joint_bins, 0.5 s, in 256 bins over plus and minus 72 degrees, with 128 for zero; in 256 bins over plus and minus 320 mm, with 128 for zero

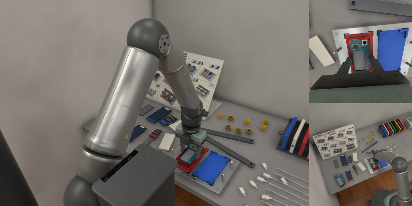R joints 88 36 -2 116 3 27 -2, 48 -461 40, 1 -2 -100, -100 0 -1, 58. Torso joints 525. Camera -318 177 757, 54 -64 -55, -79 -62 -5

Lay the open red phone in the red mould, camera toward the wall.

128 129 127 126 128 131 128 121 128
